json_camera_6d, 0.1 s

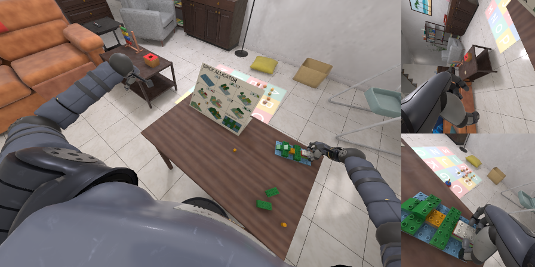R 602 117 753, -12 55 83, 38 -74 55, 18, tips 17 23 107, 17 68 108, 6 45 63, -10 42 56, -22 42 51. L -350 -248 667, -57 35 75, -19 83 -53, 34, tips 15 -13 124, 15 -80 125, 6 -44 74, -10 -40 66, -21 -39 59. Base. Camera 731, 0 -54 -84
{"right": {"position": [0.602, 0.117, 0.753], "rotation": [-0.919, -0.378, 0.115, 0.375, -0.744, 0.552], "gripper": 0.018, "thumb": [0.017, 0.023, 0.107], "index": [0.017, 0.068, 0.108], "middle": [0.006, 0.045, 0.063], "ring": [-0.010, 0.042, 0.056], "little": [-0.022, 0.042, 0.051]}, "left": {"position": [-0.350, -0.248, 0.667], "rotation": [0.803, 0.438, 0.405, -0.186, 0.829, -0.527], "gripper": 0.034, "thumb": [0.015, -0.013, 0.124], "index": [0.015, -0.080, 0.125], "middle": [0.006, -0.044, 0.074], "ring": [-0.010, -0.040, 0.066], "little": [-0.021, -0.039, 0.059]}, "base": [0.000, 0.000, 0.000]}

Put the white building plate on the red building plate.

{"right": {"position": [0.602, 0.111, 0.745], "rotation": [-0.919, -0.375, 0.118, 0.376, -0.751, 0.543], "gripper": 0.027, "thumb": [0.016, 0.016, 0.107], "index": [0.016, 0.077, 0.108], "middle": [0.006, 0.044, 0.066], "ring": [-0.010, 0.041, 0.058], "little": [-0.021, 0.042, 0.051]}, "left": {"position": [-0.350, -0.248, 0.667], "rotation": [0.803, 0.437, 0.405, -0.186, 0.829, -0.527], "gripper": 0.034, "thumb": [0.015, -0.013, 0.124], "index": [0.015, -0.080, 0.125], "middle": [0.007, -0.044, 0.074], "ring": [-0.010, -0.040, 0.066], "little": [-0.022, -0.039, 0.060]}, "base": [0.000, 0.000, 0.000]}
